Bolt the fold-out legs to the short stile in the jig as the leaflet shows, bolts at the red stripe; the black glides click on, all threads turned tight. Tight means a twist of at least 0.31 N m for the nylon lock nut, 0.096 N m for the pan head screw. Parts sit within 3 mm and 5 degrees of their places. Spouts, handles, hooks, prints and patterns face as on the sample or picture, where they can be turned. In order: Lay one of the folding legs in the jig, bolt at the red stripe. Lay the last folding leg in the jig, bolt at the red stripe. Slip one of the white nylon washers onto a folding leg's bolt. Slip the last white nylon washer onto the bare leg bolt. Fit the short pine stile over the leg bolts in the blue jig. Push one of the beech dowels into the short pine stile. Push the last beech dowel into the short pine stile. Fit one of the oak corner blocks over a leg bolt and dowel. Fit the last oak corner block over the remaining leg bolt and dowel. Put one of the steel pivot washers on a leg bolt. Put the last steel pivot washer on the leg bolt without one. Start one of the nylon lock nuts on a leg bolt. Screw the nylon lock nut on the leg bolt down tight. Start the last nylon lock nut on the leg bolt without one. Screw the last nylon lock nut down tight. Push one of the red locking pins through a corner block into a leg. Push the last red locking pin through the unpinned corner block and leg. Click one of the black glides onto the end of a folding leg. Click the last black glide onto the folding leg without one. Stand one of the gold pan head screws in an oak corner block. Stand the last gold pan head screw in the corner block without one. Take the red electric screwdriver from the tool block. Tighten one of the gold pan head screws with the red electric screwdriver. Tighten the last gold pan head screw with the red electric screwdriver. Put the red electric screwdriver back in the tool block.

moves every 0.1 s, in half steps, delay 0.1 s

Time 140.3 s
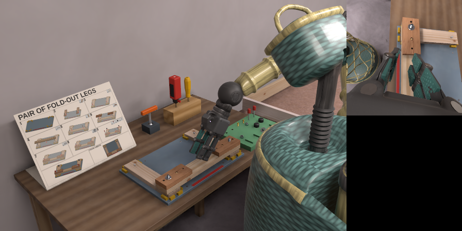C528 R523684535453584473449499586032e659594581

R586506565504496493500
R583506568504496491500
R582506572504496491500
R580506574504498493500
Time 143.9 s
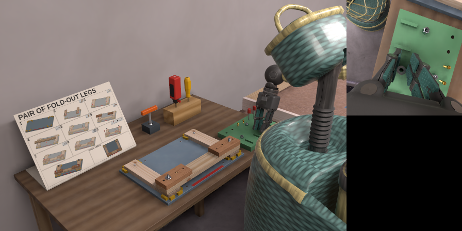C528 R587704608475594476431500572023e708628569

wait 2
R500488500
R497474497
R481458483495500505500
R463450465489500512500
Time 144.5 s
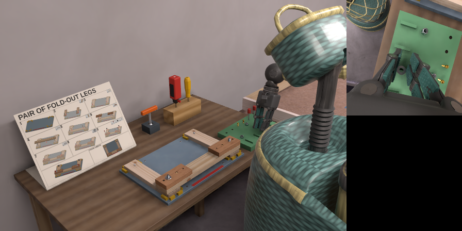C528 R587701607475594476431500573023e708627568

R444452448481500518500
R430456437478500524500
R423462431476500525500
R420466428476500525500
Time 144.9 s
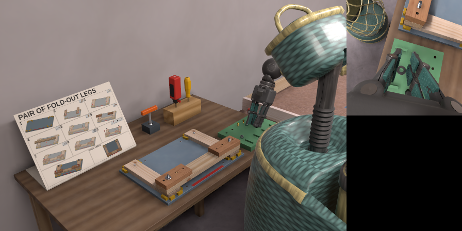C528 R574691596463586464431500573023e706626570

R420470428478500526500
R420476426478500526500
R423482431478500524500
R430490437479500522500
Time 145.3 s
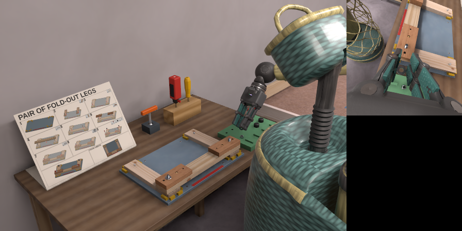C528 R558685581449571452431500572023e700626574

R449504454486500515500
R468516470492500508500
R485514484
hold
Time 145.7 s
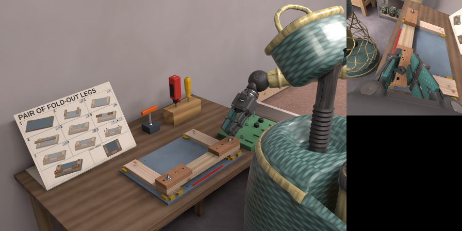C528 R548687572444562445431500572023e696628577

hold
hold
R500504500503500497500
R502508500506500493500
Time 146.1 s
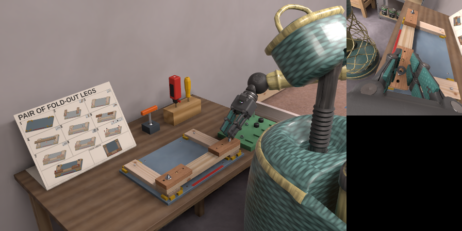C528 R548687572443562445431500572023e696627577

R502512500505500495500
R500514500
R498516500
R498516500
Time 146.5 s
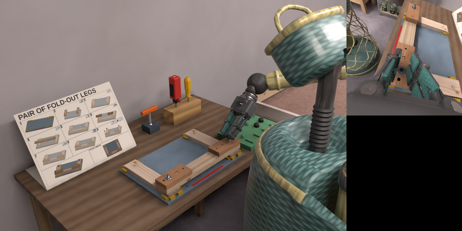C528 R548689572445565447431500572023e695627577

R500512500
hold
hold
R500498500500500500510
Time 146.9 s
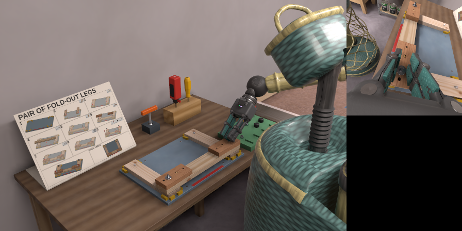C528 R548691572445565447431500572023e695628578

R500498500500500500509
hold
hold
hold
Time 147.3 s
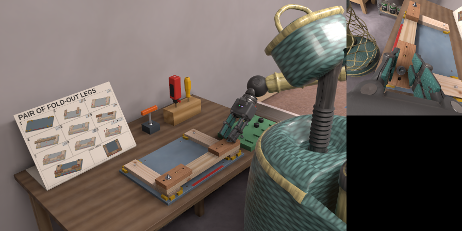C528 R548691572445565447431500572032e695628578

hold
R500488500
R500476500502498498500
R508470512510482490500
R515476526520464482500
